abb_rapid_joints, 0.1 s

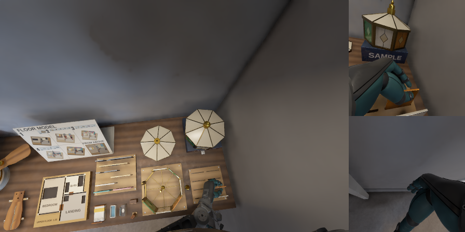R joints -36 -2 -10 36 114 21 16, -158 -222 627, 22 30 -93, -50 -78 -38, 96, tips 15 -12 123, 21 106 124, 4 106 125, -13 107 122. L joints -16 -2 -73 67 99 30 -33, 104 -249 861, -4 -75 -66, -100 -1 7, 11, tips 15 -34 124, 21 -60 125, 4 -59 125, -12 -59 122. Torso joints 682. Base. Head -7 69. Camera 215 -7 1740, 36 -4 -93, -12 -99 0
T_ROB_R: MoveAbsJ [-36.0,-1.9,-9.8,35.5,114.3,21.3,16.2], vmax, fine, tool0;
T_ROB_R: g_MoveTo 96.0;
T_ROB_R: Set_thumb [15.0,-12.1,123.1];
T_ROB_R: Set_index [21.1,105.7,124.2];
T_ROB_R: Set_middle [4.0,106.4,125.3];
T_ROB_R: Set_ring [-12.5,106.7,121.6];
T_ROB_L: MoveAbsJ [-15.7,-1.8,-72.7,66.8,98.9,30.1,-33.3], vmax, fine, tool0;
T_ROB_L: g_MoveTo 10.5;
T_ROB_L: Set_thumb [15.4,-33.8,124.2];
T_ROB_L: Set_index [21.2,-59.6,125.5];
T_ROB_L: Set_middle [3.8,-59.0,125.3];
T_ROB_L: Set_ring [-12.2,-59.5,121.7];
Set_torso [681.9];
Set_base [0.0,0.0,0.0];
Set_head [-6.8,68.7];

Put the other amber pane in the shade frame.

T_ROB_R: MoveAbsJ [-36.1,-1.9,-9.8,35.6,114.3,21.3,16.2], vmax, fine, tool0;
T_ROB_R: Set_thumb [14.9,-12.0,123.1];
T_ROB_R: Set_index [21.1,105.6,124.3];
T_ROB_R: Set_middle [3.9,106.3,125.3];
T_ROB_R: Set_ring [-12.6,106.7,121.6];
T_ROB_L: MoveAbsJ [-13.0,-3.2,-75.8,62.4,98.2,31.6,-28.6], vmax, fine, tool0;
T_ROB_L: g_MoveTo 3.6;
T_ROB_L: Set_thumb [15.4,-37.8,124.2];
T_ROB_L: Set_index [21.2,-54.7,125.5];
T_ROB_L: Set_middle [3.8,-54.0,125.3];
T_ROB_L: Set_ring [-12.2,-54.5,121.7];
Set_base [0.0,0.1,0.0];
